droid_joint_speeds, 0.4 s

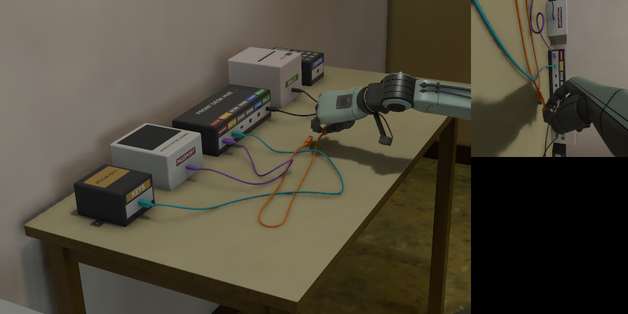R joints 33 -9 109 -47 -54 -3, 382 -382 44, -32 -68 -66, 84 -52 13, 0, tips 26 62 142, 28 86 152, 7 49 77, -13 45 71. Torso joints 665. Base. Camera 1346 1149 805, -38 -83 -42, -90 43 -5

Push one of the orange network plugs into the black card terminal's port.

[-0.12, 0.00, 0.00, 0.00, -0.02, 0.01, 1.00, 0.000, 0.000, 0.000, 0.000, 0.000, 0.000, 0.000, 0.000, 0.000, 0.000, 0.000, 0.000, 0.000, -0.006, 0.000, -0.115]
